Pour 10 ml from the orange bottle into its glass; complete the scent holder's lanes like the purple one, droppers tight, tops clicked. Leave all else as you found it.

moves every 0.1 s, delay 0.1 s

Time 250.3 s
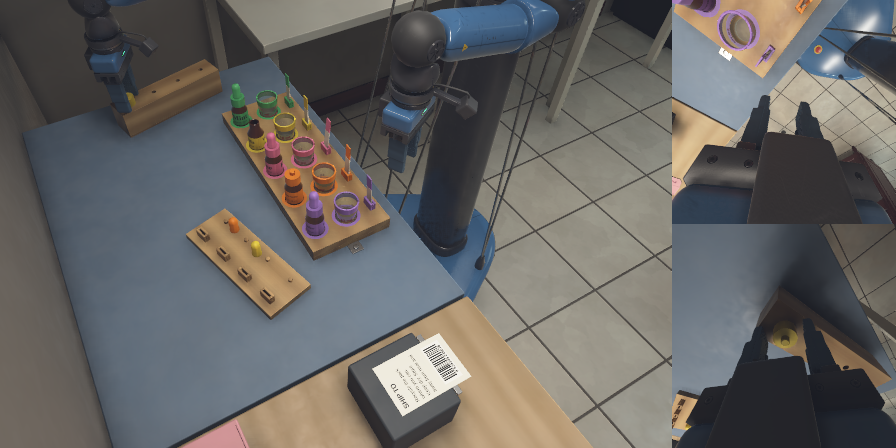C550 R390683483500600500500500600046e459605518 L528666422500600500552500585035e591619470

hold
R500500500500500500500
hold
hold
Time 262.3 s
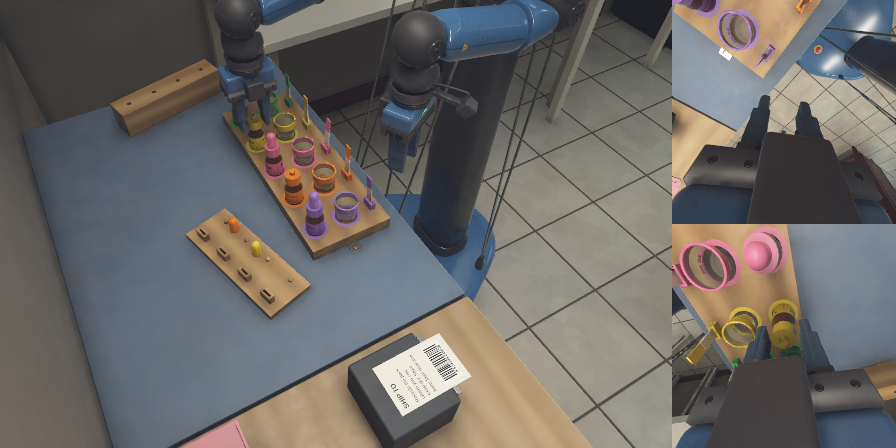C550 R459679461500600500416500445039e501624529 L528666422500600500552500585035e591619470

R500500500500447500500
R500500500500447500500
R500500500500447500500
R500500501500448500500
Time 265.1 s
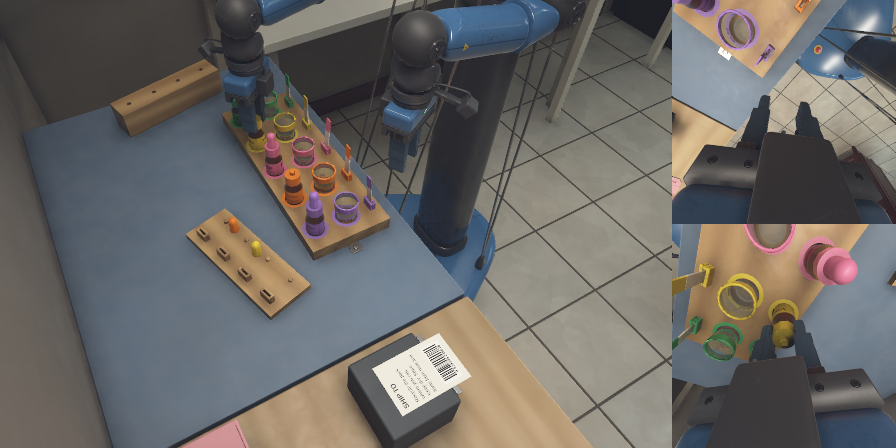C550 R459679461500600500457500410027e501624528 L529666423500600500552500585035e591619470

R500506500500554500500
R500506500500554500500
R500506500500553500500
R500506500500554500500
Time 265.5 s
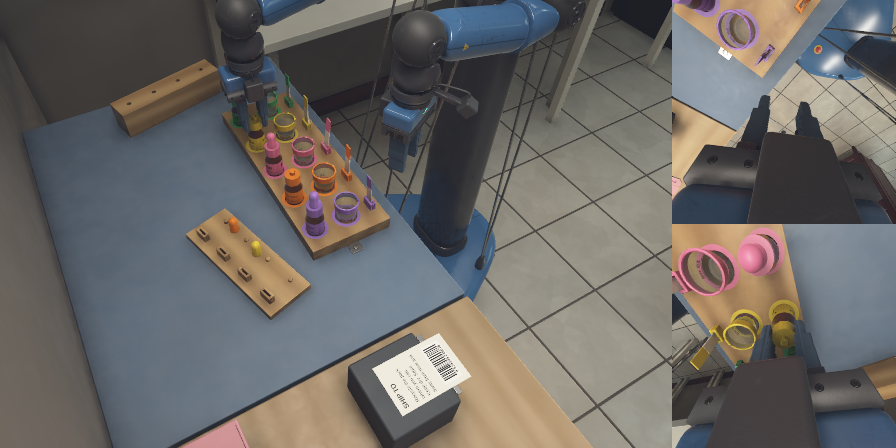C550 R459679461500600500405500468027e501624528 L529666422500600500552500585035e591619470

R500506500500554500500
R500506500500553500500
R500506500500553500500
R500506500500554500500
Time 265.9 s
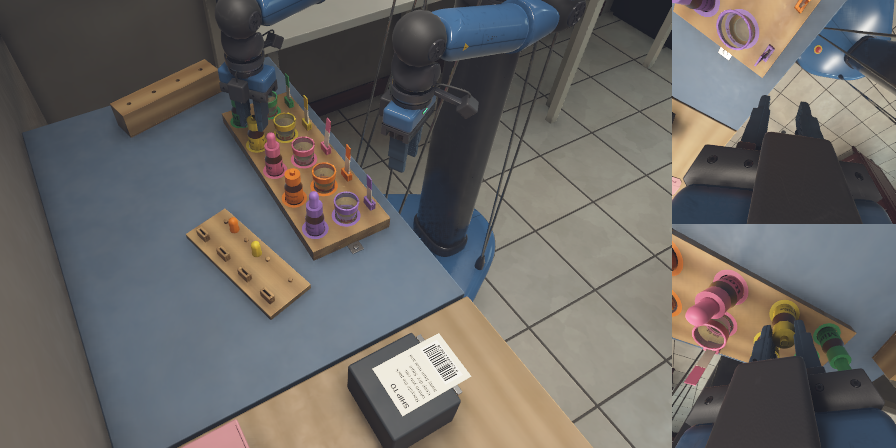C550 R459679461500600500411500546027e501624528 L529666423499600500552500585035e591619470

R500506501500554500500
R500506501500554500500
R499506500500554500500
R500506500500553500500
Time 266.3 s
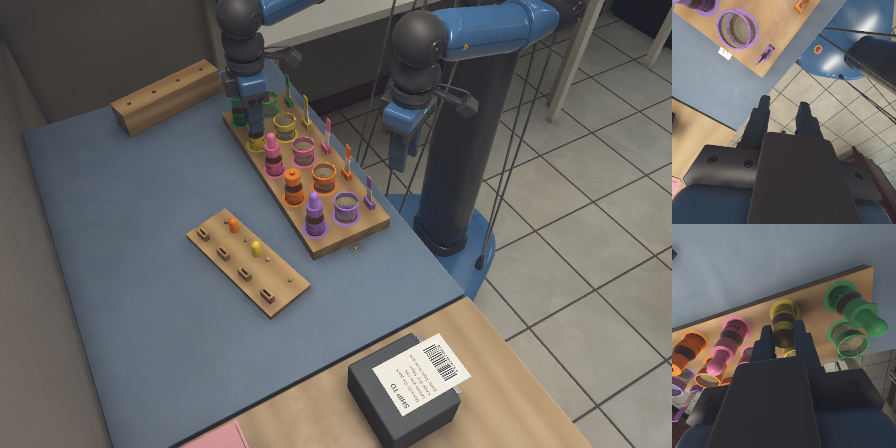C550 R459679461500600500472500596027e501624529 L529666422499600500552500585035e591619470

R500506501500553500500
R500506501500554500500
R500506501500554499500
R500506500500554500500
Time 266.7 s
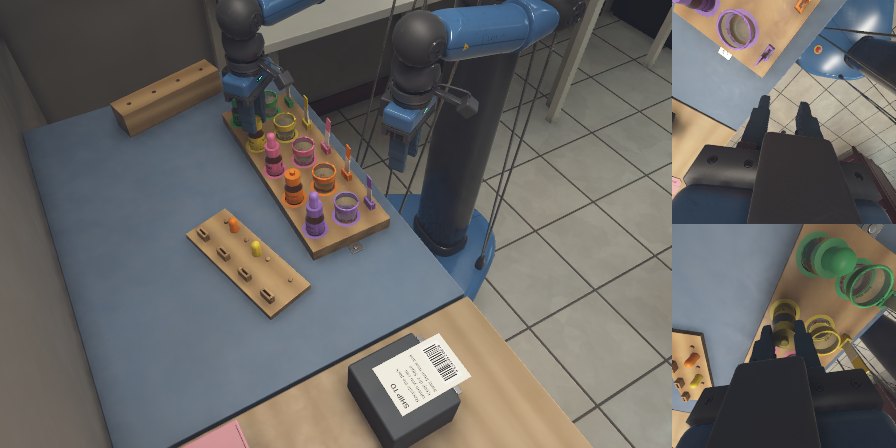C550 R459679461500600500550500587027e501624529 L529666422499600500552500585035e591619470

R500506500500554500500
R500506501500553500500
R500506501500552500500
R500506501500546500500
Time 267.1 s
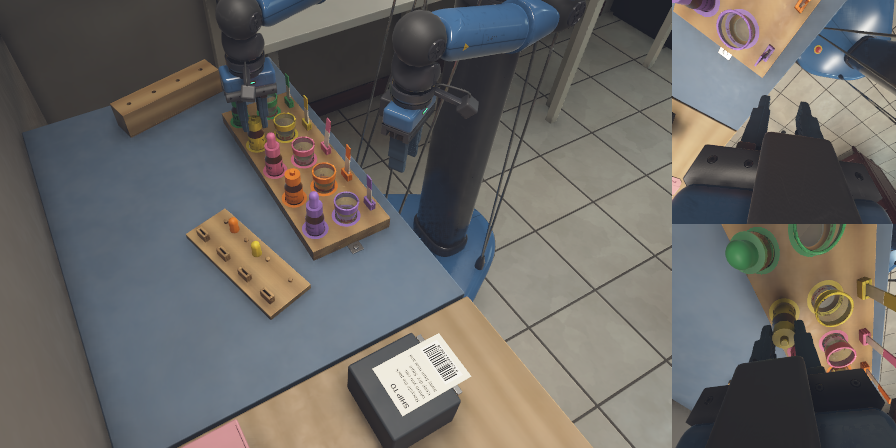C550 R459679461500600500597500524027e501624528 L529666423499600500552500585035e591619470

R500506500500537500500
R500506500500521500500
hold
hold
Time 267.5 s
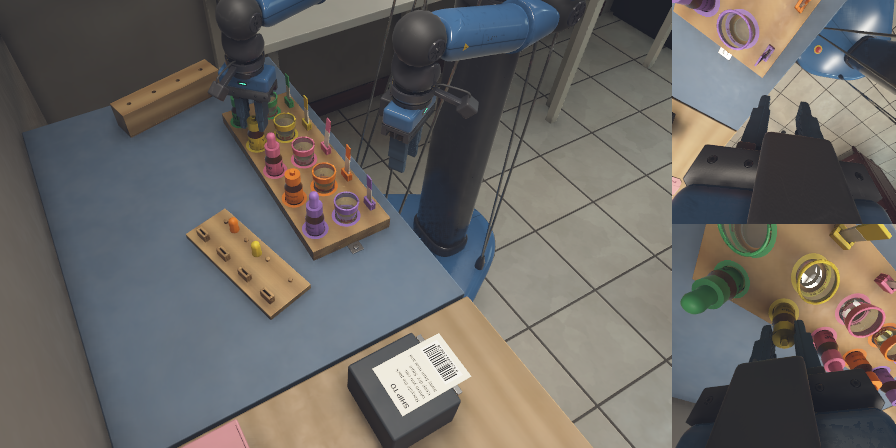C550 R459679461500600500596501472027e501624528 L529666422499600500552500585035e591619470

hold
hold
hold
hold
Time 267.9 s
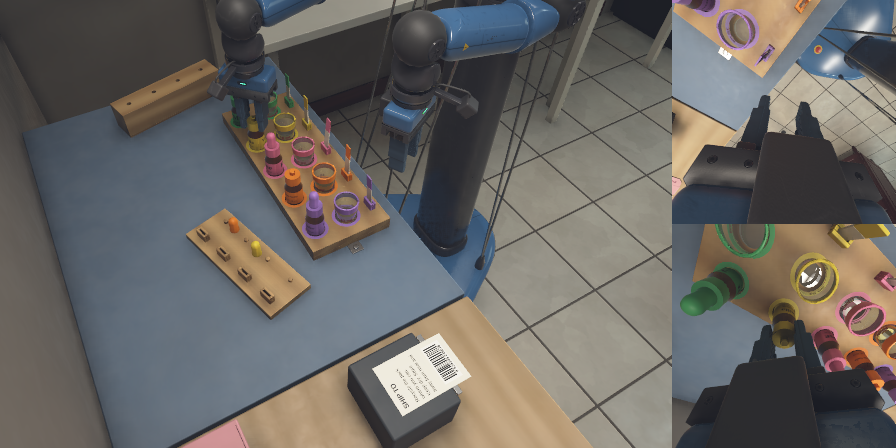C550 R459679461500600500596501471027e501624528 L529666422499600500552500585035e591619470

R500503501
R500500501500501500512
hold
R500500500
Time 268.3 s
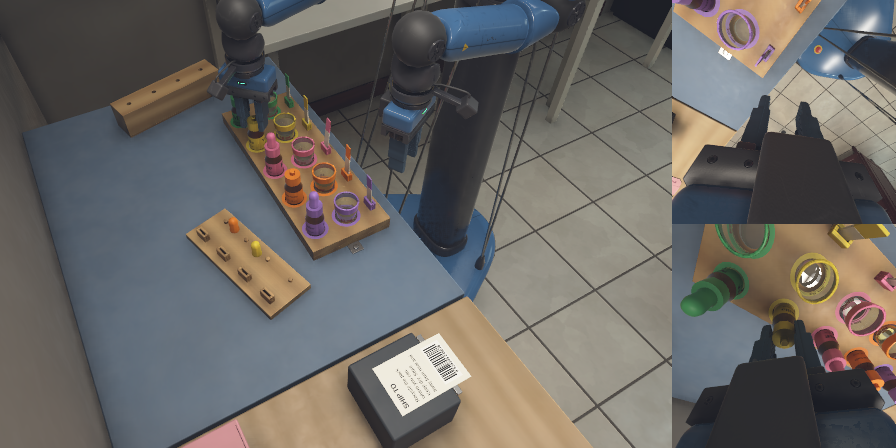C550 R459679461500600500596501471027e502624529 L528666422500600500552500585035e591619470

hold
hold
hold
R500500500499497500500
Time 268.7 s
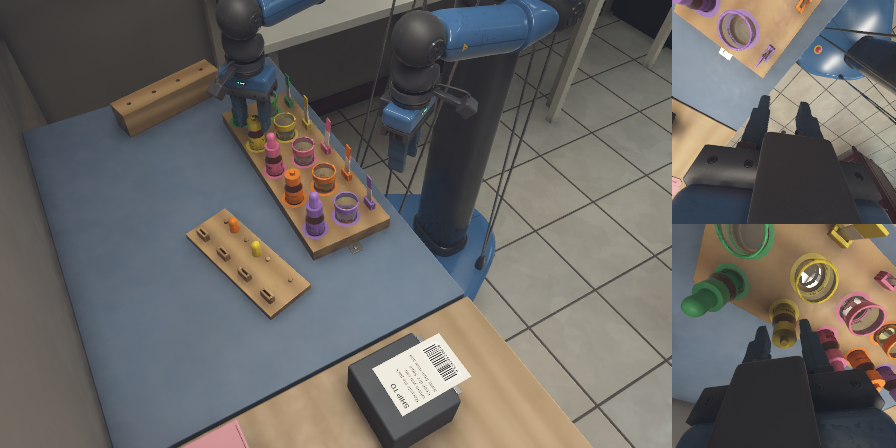C550 R459679461500600501596501471039e502624529 L528666422500600500552500585035e591619470

R500500500500485500500
R500500500500471500500
R500499500500459500500
R500500500500452500500
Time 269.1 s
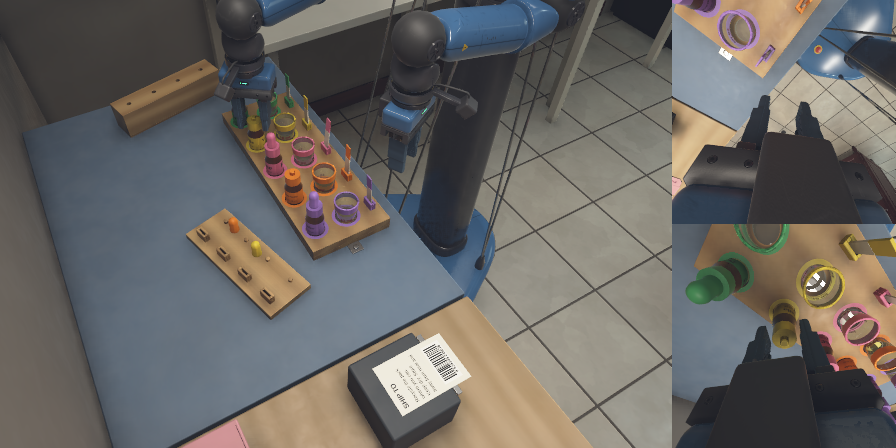C550 R459679461500600500600500493039e502624529 L528666422500600500552500585035e591619470

R500500500500448500500
R500500500500447500500
R500500500500447500500
R500500500500447500500
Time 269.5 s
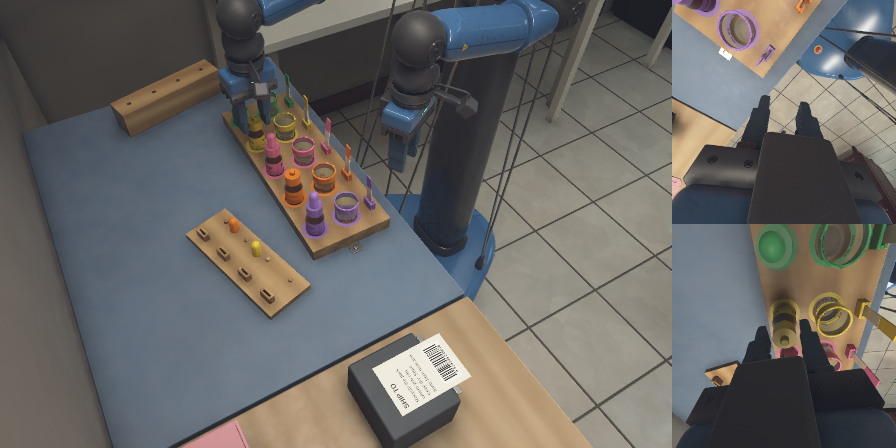C550 R459679461500600500577501564039e502624529 L528666422500600500552500585035e591619470

R500500500501447500500
R500500500501447500500
R500500500500448500500
R500500500500448500500
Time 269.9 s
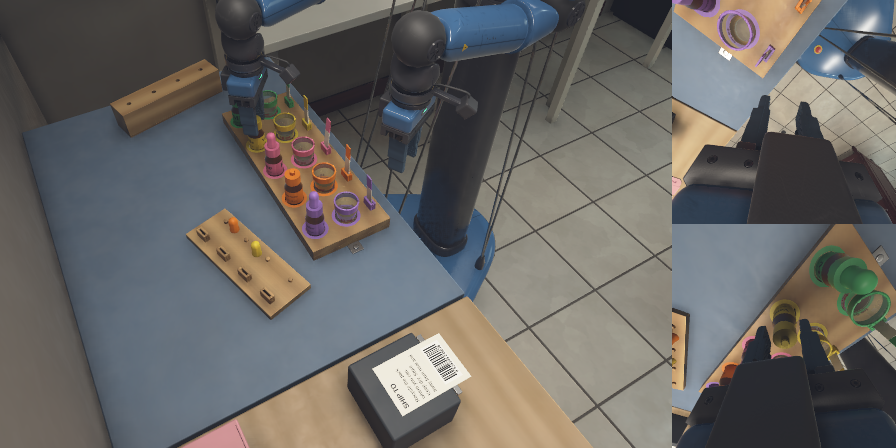C550 R459679461500600500506500600039e501624529 L528666422500600500552500585035e591619470

R500500500500447500500
R500499500500447500500
R500499500500447500500
R500500500500447500500
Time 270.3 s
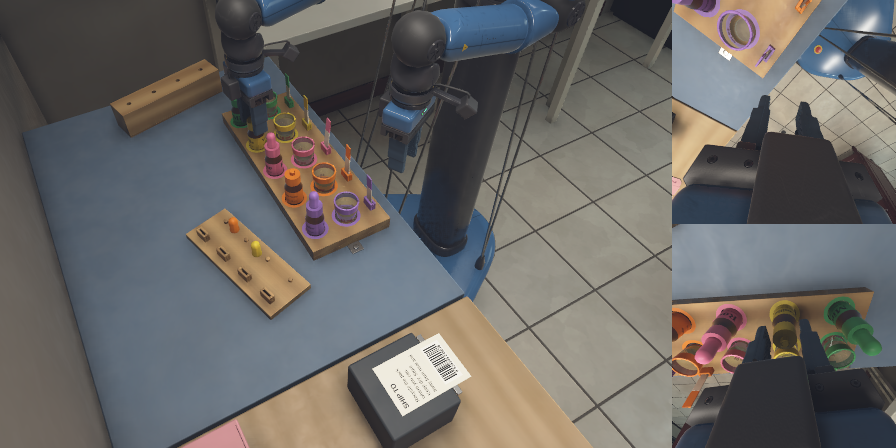C550 R459679461500600500433500574039e502624529 L528666422500600500552500585035e591619470

R500500500500447500500
R500500500500447500500
R500500500500448500500
R500500501500447500500
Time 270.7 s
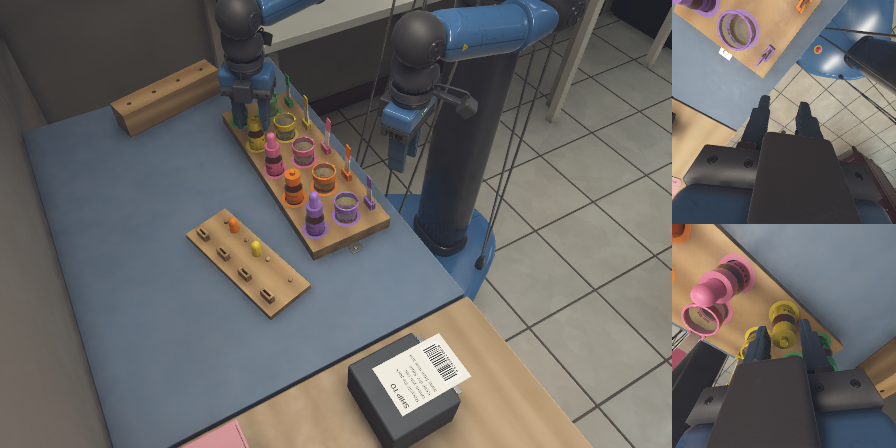C550 R459679461500600500400500502039e501624529 L528666422500600500552500585035e591619470

R500500501500447500500
R500500500500447501500
R500500500500448501500
R501500500500448500500
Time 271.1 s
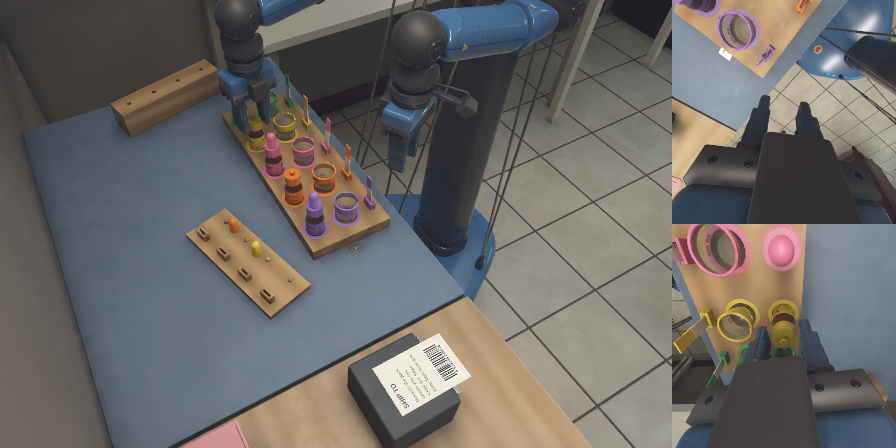C550 R459679461500600500429500429039e501624529 L528666422500600500552500585035e591619470

R500499500500447500500
R500499500500447500500
R500500500500447500500
R500500500500449500500
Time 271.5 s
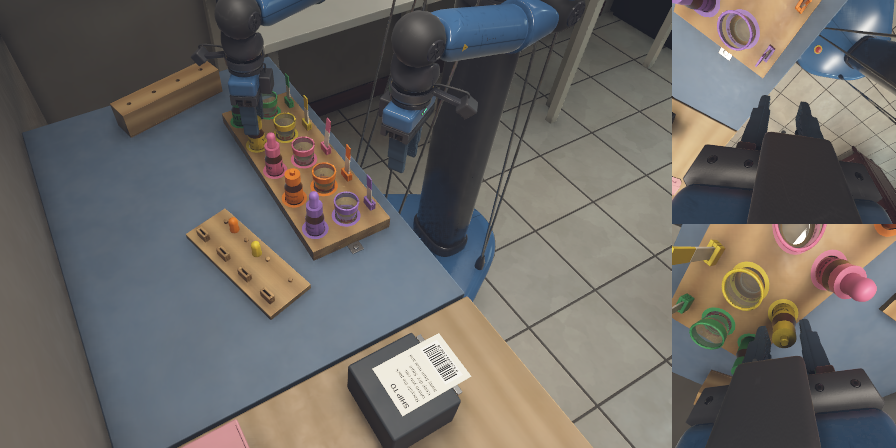C550 R459679461500600500502500400039e501624529 L528666422500600500552500585035e591619470

R500500500500455500500
R500500500500464500500
R500500500500480500500
R500500500500493500500
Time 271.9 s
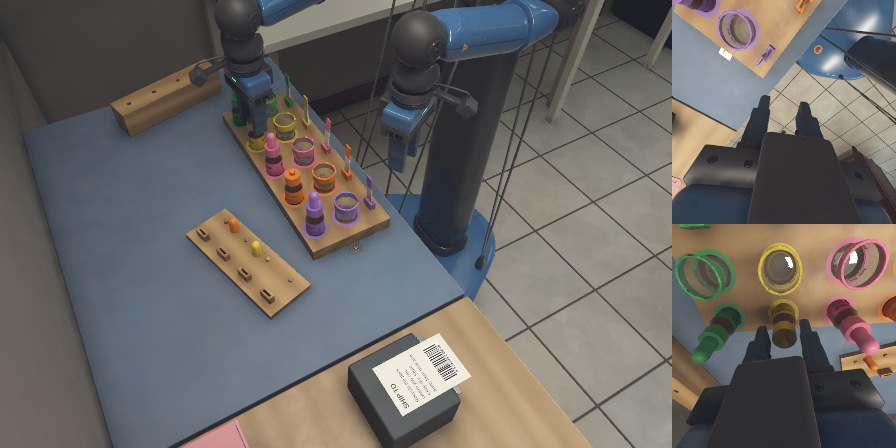C550 R459679461500600500564500423039e501624529 L528666422500600500552500585035e591619470

hold
R500499500500500500475
hold
hold
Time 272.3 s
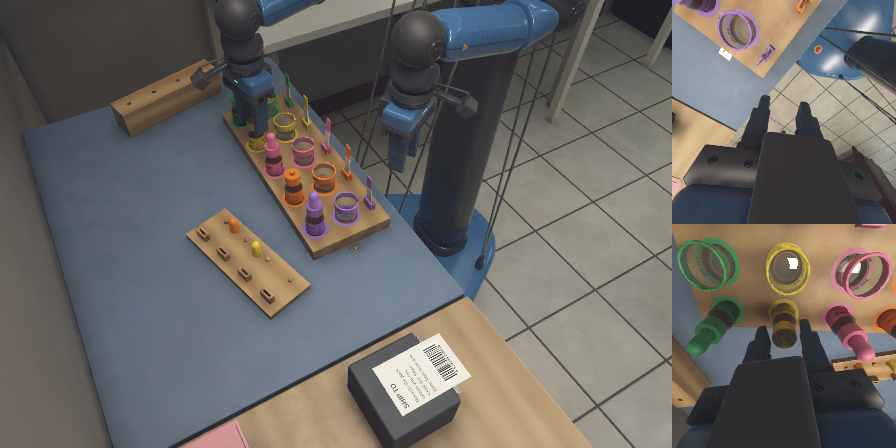C550 R459679461500600500569500427039e501624529 L528666422500600500552500585035e591619470

hold
R500501500
R500504500
R500507500500503500500
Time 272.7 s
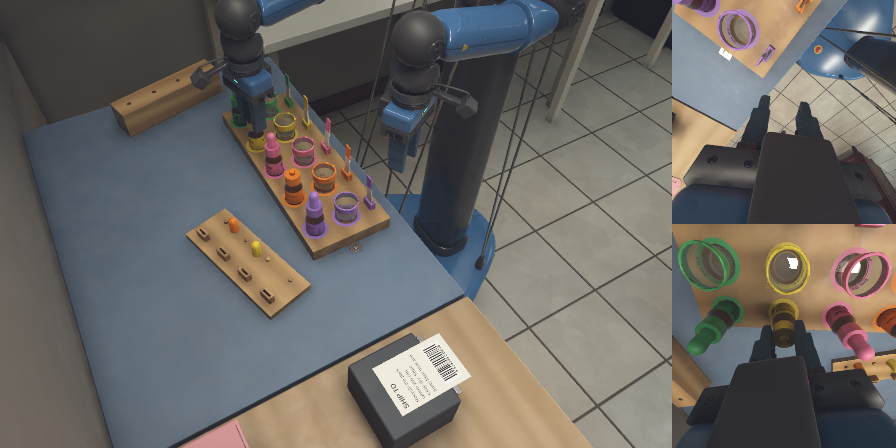C550 R459679461500600500569500427027e501624528 L528666422500600500552500585035e591619470

R500508500500515500500
R500508500500530500500
R500509500500542500500
R500510500500550500500
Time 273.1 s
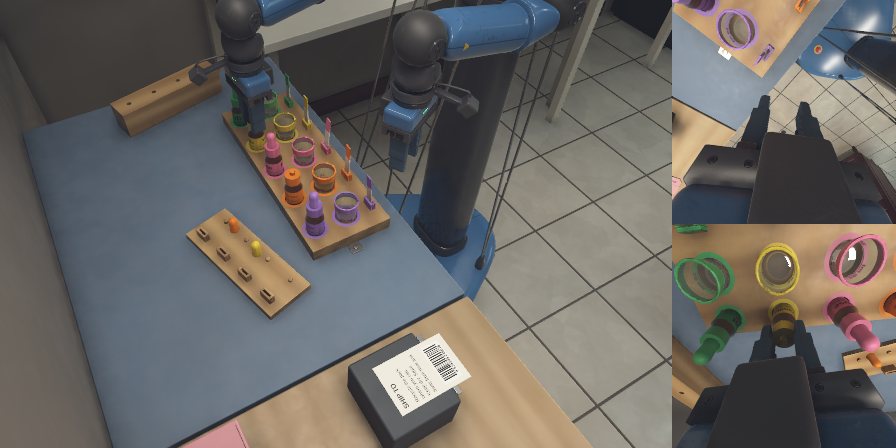C550 R459679461500600500550500413027e501624528 L529666423499600500552500585035e591619470

R500510501500554500500
R500511501499555500500
R500511500500555500500
R500512500500554500500
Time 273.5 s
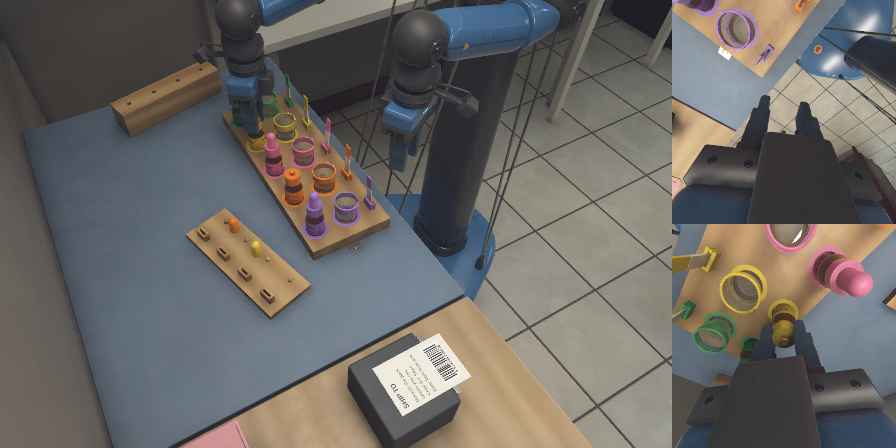C550 R459679461500600500474500403027e501624528 L529666423499600500552500585035e591619470

R500512500500554500500
R500513500499555500500
R500513500499555500500
R500513500500554500500
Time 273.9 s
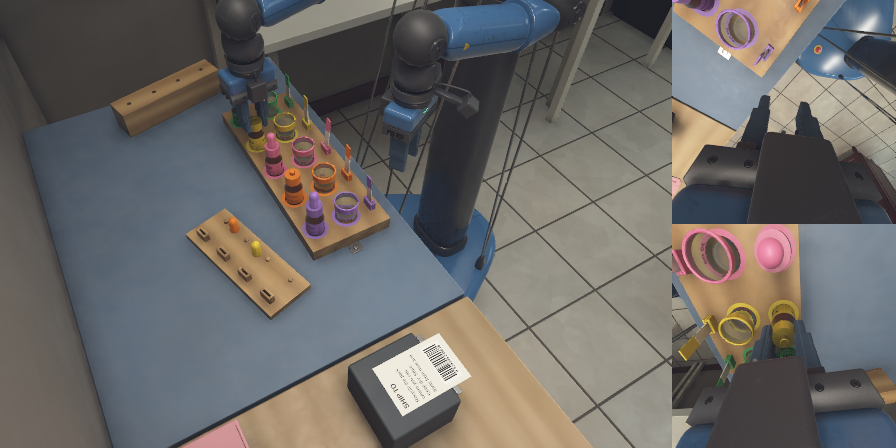C550 R459680461500600500412500453027e501624528 L529666423499600500552500585035e591619470

R500513500500554500500
R500513500500555500500
R499513500499555500500
R499513500499554500500
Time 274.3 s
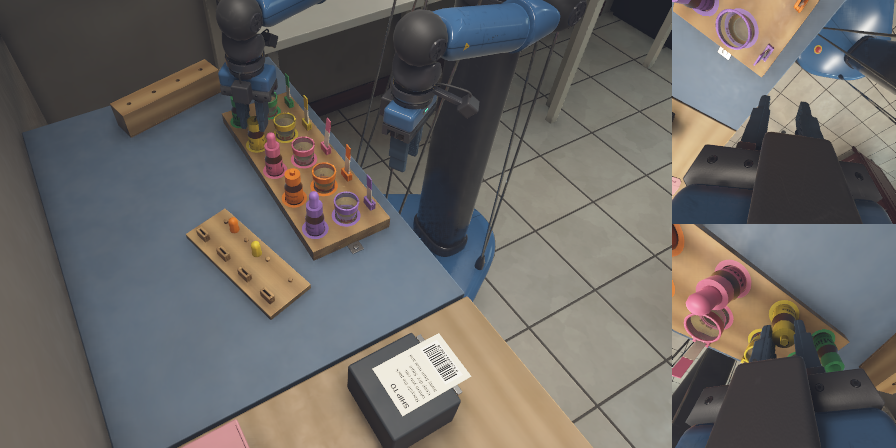C550 R459680461500600500405499533027e501624528 L529666423499600500552500585035e591619470

R499513500500554500500
R499513500500555500500
R499513500499555500500
R499513500499555500500
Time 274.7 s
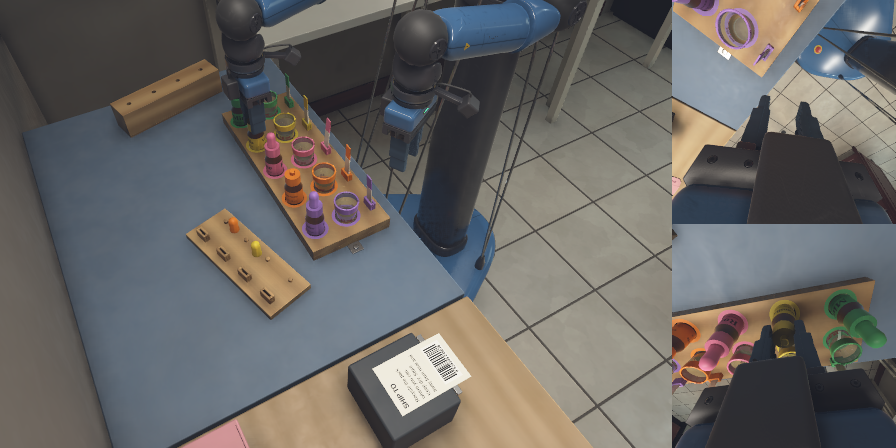C550 R459680461500600500459500591027e501624528 L529665423499600500552500585035e591619470

R499513500500555500500
R499513500500555500500
R499513501500555500500
R499514501500555500500
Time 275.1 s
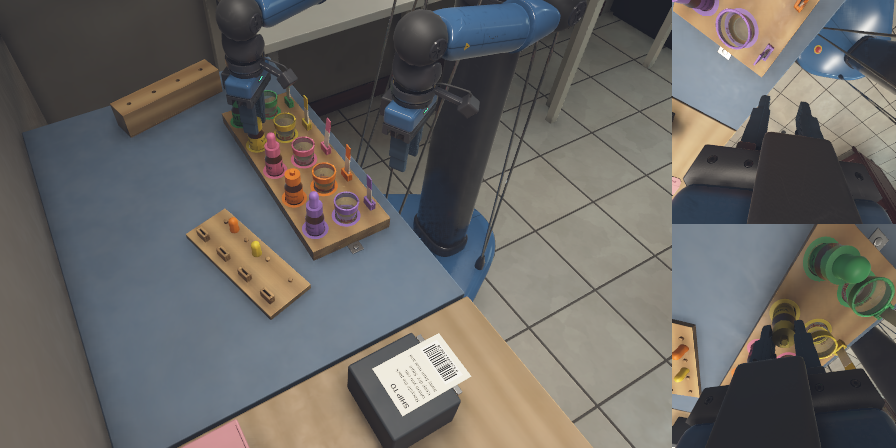C550 R459680461500600500539500592027e501624528 L529665423499600500552500585035e591619470

R499514501500555500500
R499514501500554500500
R500515501500548500500
R499515501500538500500
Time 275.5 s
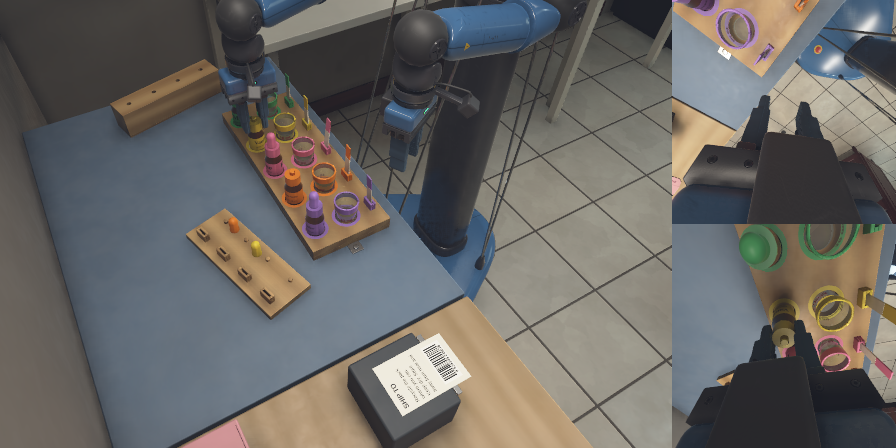C550 R459680461500600500594500535027e501624528 L529665423499600500552500585035e591619470

R499515501500522500500
hold
hold
hold
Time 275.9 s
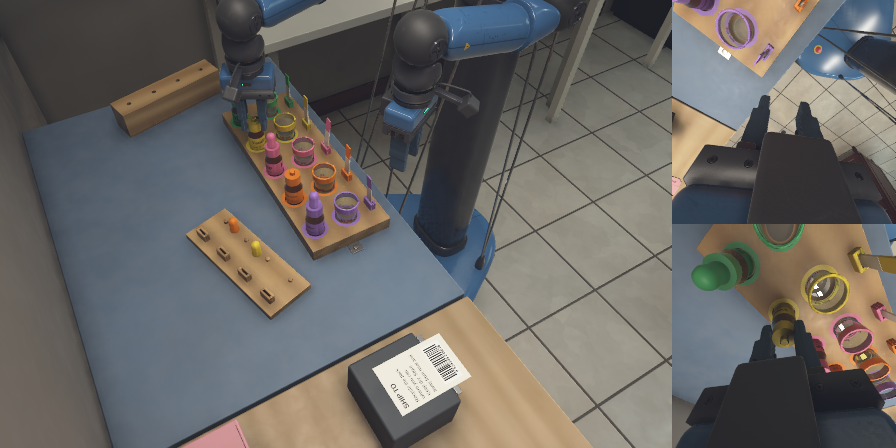C550 R459680461500600500600500502027e501624528 L529665423499600500552500585035e591619470

hold
hold
hold
R500515501500501500500
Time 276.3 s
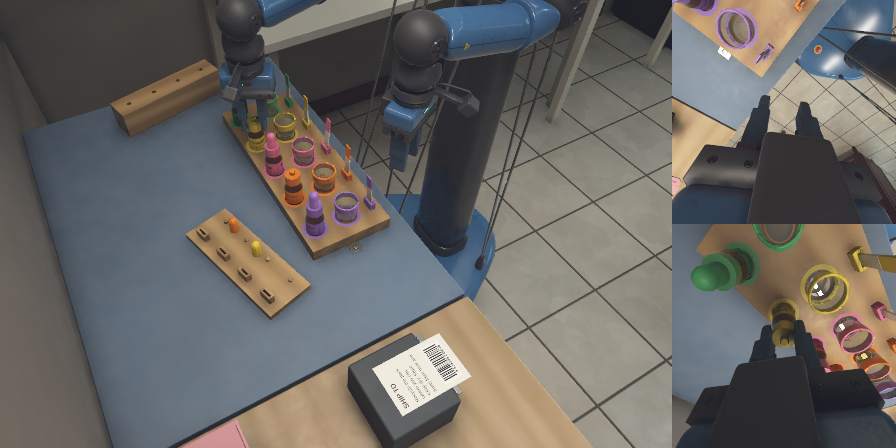C550 R459680461500600500600500501027e501624528 L529665423499600500552500585035e591619470

R500514501
R499510501
R499507501
R500503501
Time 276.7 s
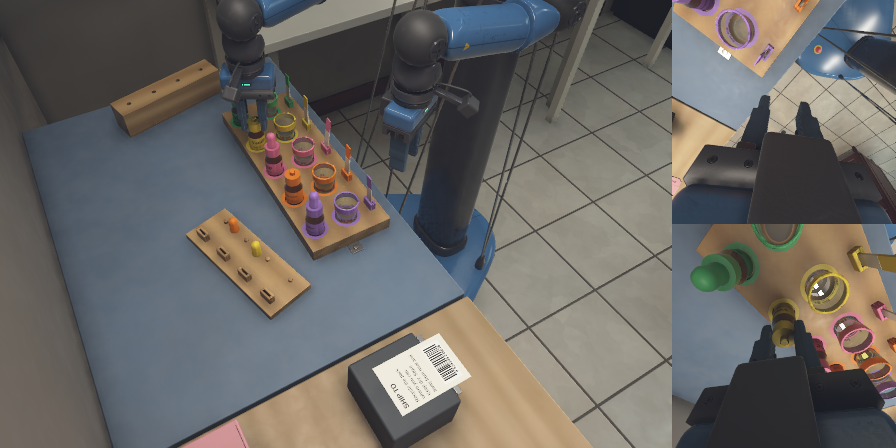C550 R459680461500600500600500501027e501624528 L529665423499600500552500585035e591619470

R500500501
hold
hold
hold
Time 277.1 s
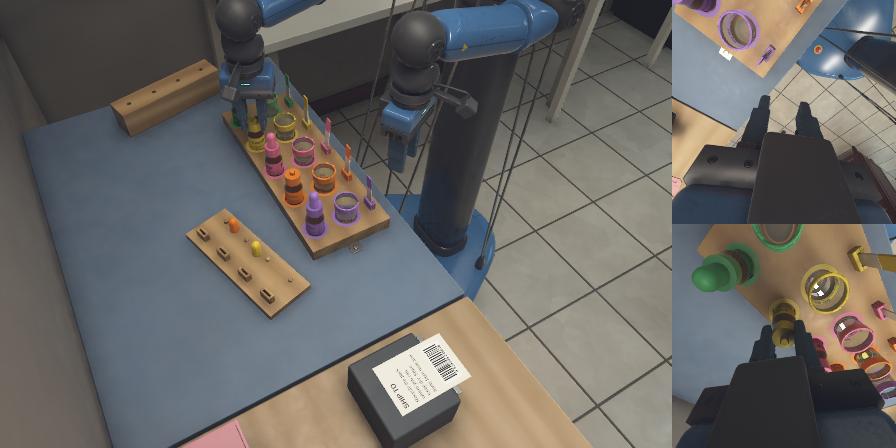C550 R459680461500600500600500500027e501624529 L528666422500600500552500585035e591619470

hold
hold
hold
hold
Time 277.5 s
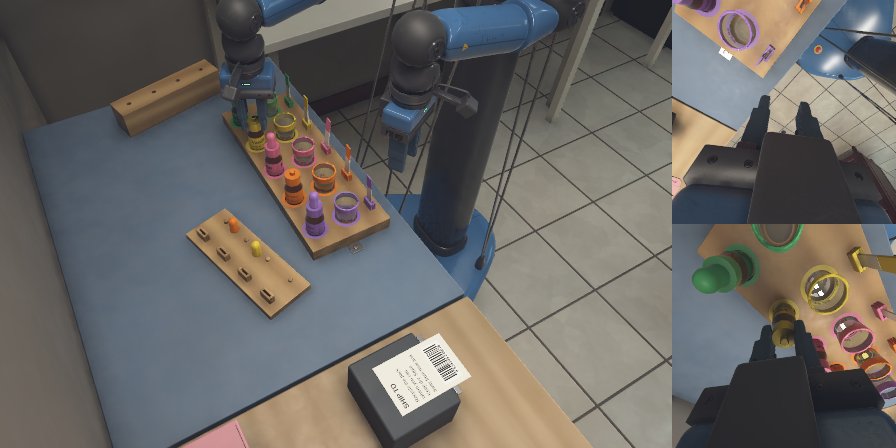C550 R459680461500600500600500500027e502624529 L528665422500600500552500585035e591619470

hold
hold
R500500500500500500519
hold
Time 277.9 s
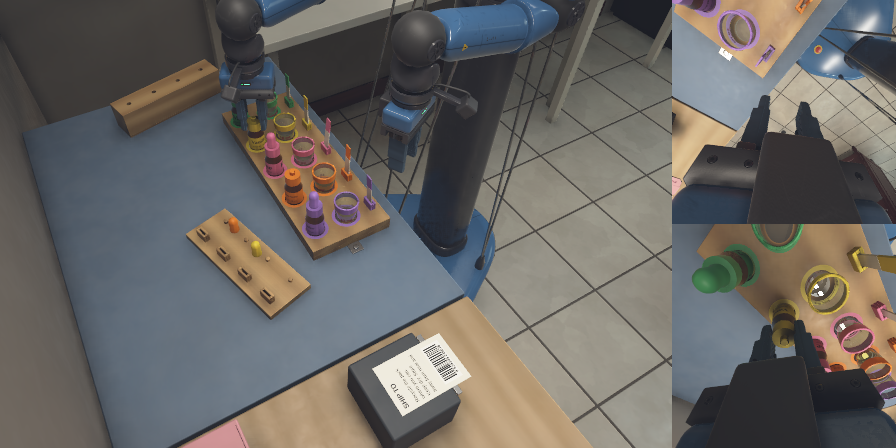C550 R459680461500600500600500500027e502624529 L528666422500600500552500585035e591619470

hold
hold
hold
hold
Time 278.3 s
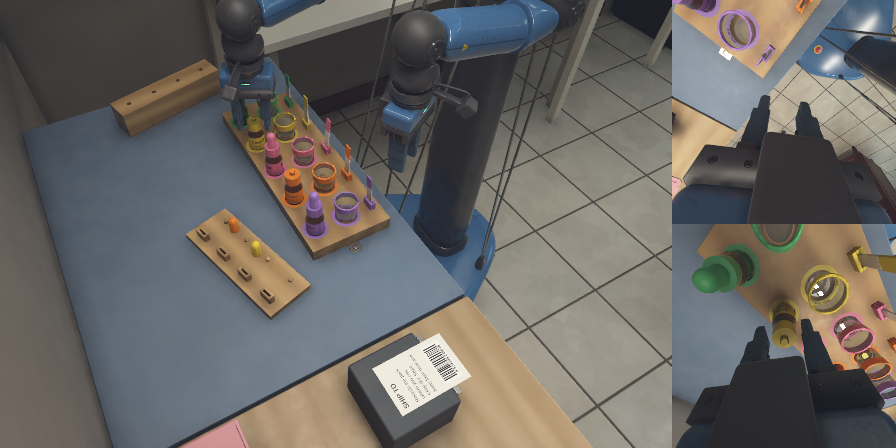C550 R459680461500600500600500500046e501624529 L528666422500600500552500585035e591619470

hold
hold
hold
hold
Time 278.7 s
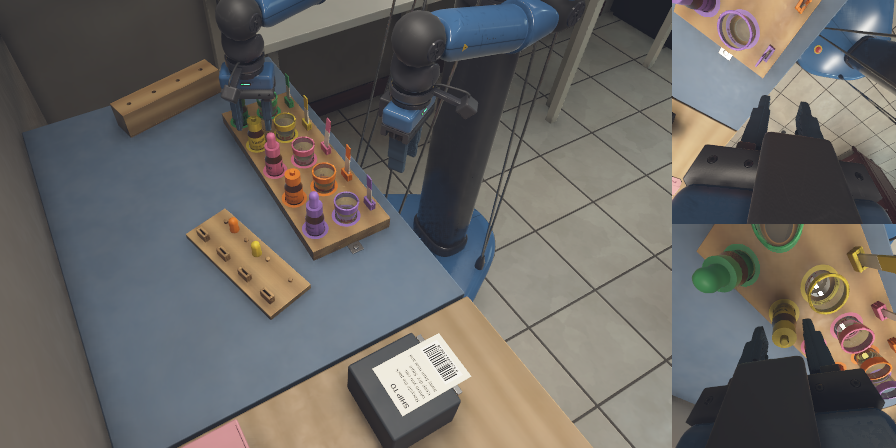C550 R459680461500600500600500500046e501624529 L528666422500600500552500585035e591619470

hold
hold
hold
hold
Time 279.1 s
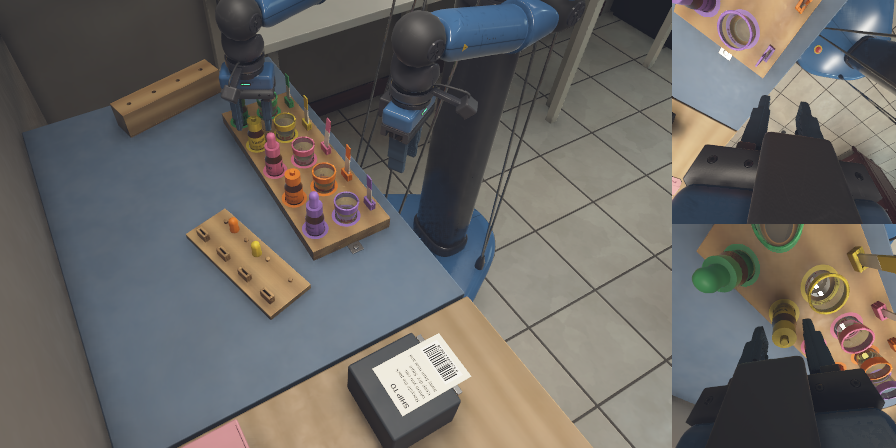C550 R459680461500600500600500500046e501624529 L528666422500600500552500585035e591619470

hold
R500499500 L499500500
R500491500 L493499499500499500500
R500481501 L484499497500498500500
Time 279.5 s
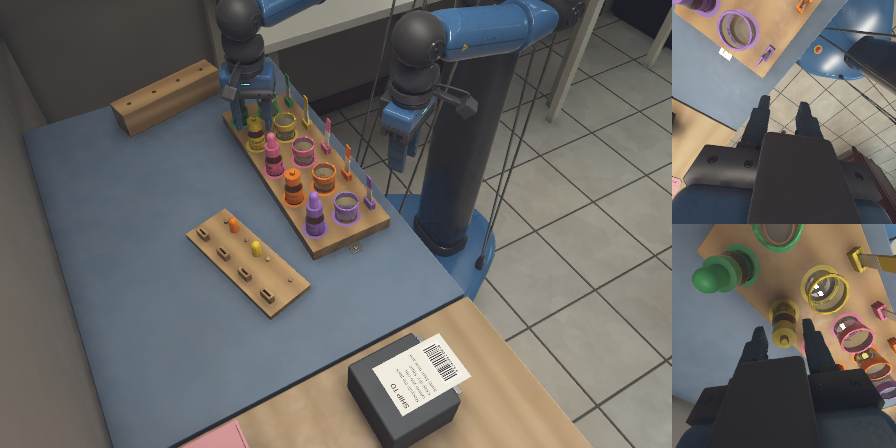C550 R459680461500600500600500500046e501624529 L528666422500600500552500585035e591619470

R500471505500498500500 L472498494500497500500
R500466511500496500500 L461497492500496500500
R499473524500491500500 L455496491500495500500
R499484537500486499500 L452496491500495500500
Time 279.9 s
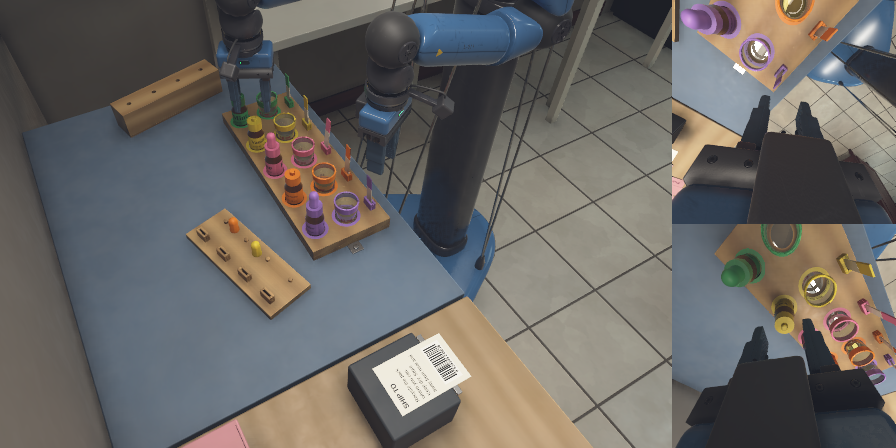C550 R459668464499600500600501503046e502624530 L517665420500600500548500588035e583623461

R499493546500483499500 L451497492500495500500
R499497549501481500500 L452498492500495500500
R500500550501481500500 L452501491500495500500
R500501549500481500500 L452506490500495501500
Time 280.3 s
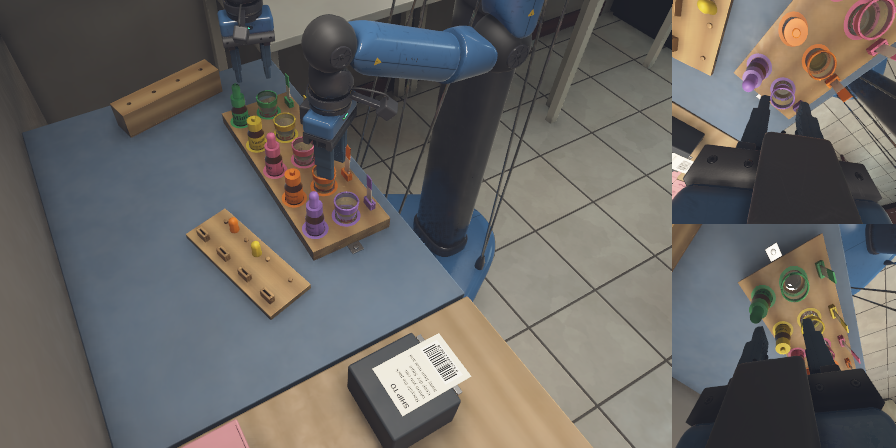C550 R458663482500600500596500528046e509626541 L495664416500600500541500591035e564626450

R500503549500481500500 L454514491500495501500
R499504549501481501500 L457521492500495501500
R499504548501482501500 L459525492500495501500
R500504545501483500500 L460526492500496500500
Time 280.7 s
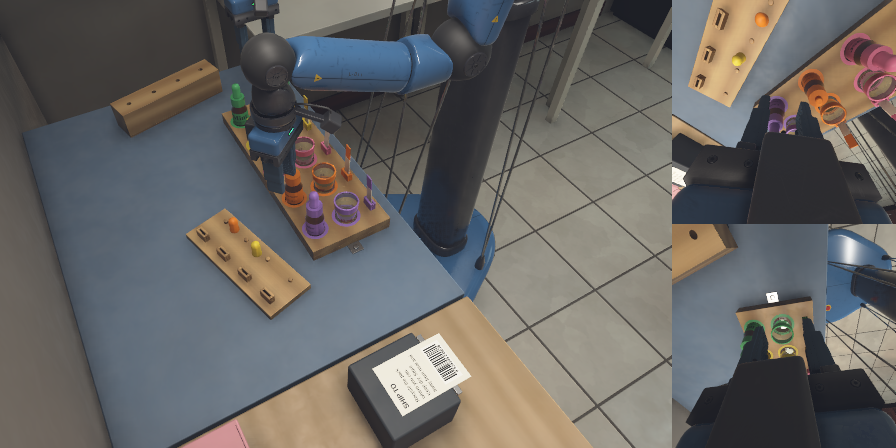C550 R458664504500600499584500554046e520625551 L475670412500600500534500594035e547624443

R500503534501487500500 L463525493500496500500
R499502522501491500500 L467523493500496501500
R499502511 L475517495
L484511496500499501500
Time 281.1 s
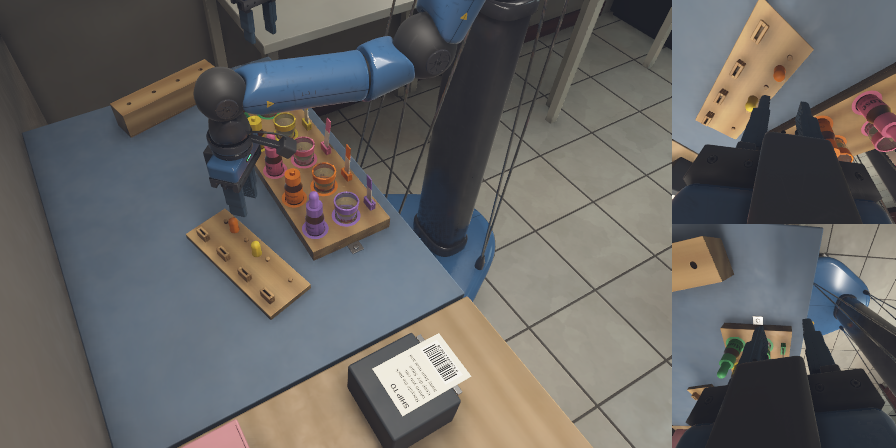C550 R458665519500600499571500570046e529623552 L458680409501600500528499596035e532619437

L493505498
hold
hold
hold
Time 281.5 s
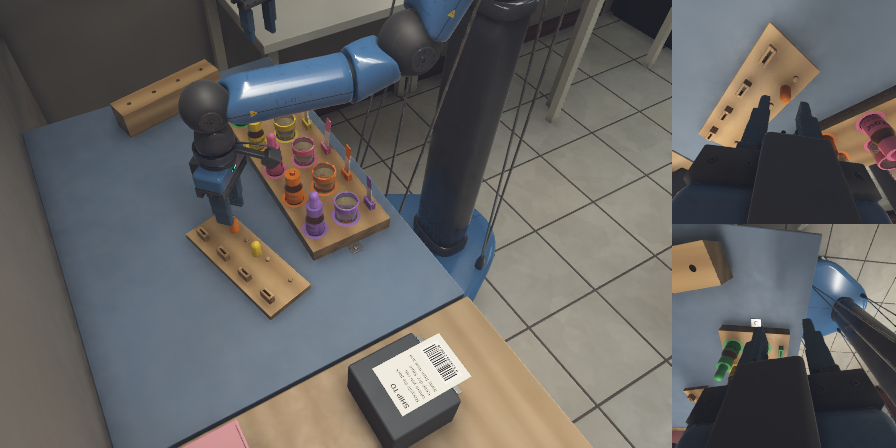C550 R458666520500600500571500571046e529623552 L454683407500600500527500596035e528617436

hold
hold
hold
hold
